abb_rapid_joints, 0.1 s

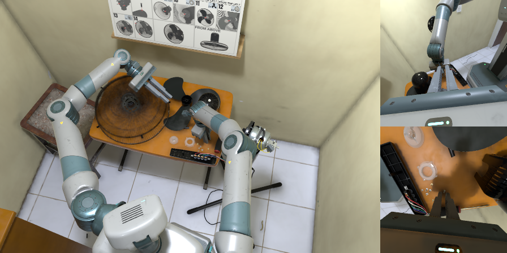R joints 89 -13 -133 54 -66 64 -19, 649 71 673, -3 -17 -99, 99 -17 0, 12. L joints 76 52 -77 71 -36 82 93, 649 264 947, -15 -88 -46, -99 17 0, 12. Torso joints 627. Base. Camera -2 -182 2259, 39 20 -90, 41 -91 -3
T_ROB_R: MoveAbsJ [88.7,-13.3,-133.5,54.1,-66.4,64.5,-19.0], vmax, fine, tool0;
T_ROB_R: g_MoveTo 12.0;
T_ROB_L: MoveAbsJ [76.4,52.2,-77.4,70.7,-36.1,82.2,92.5], vmax, fine, tool0;
T_ROB_L: g_MoveTo 12.4;
Set_torso [626.8];
Set_base [0.0,0.0,0.0];

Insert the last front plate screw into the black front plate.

T_ROB_R: MoveAbsJ [87.2,-12.9,-132.0,53.4,-68.6,65.0,-19.3], vmax, fine, tool0;
T_ROB_L: MoveAbsJ [76.3,52.2,-77.4,70.7,-36.1,82.1,92.4], vmax, fine, tool0;
Set_torso [627.7];
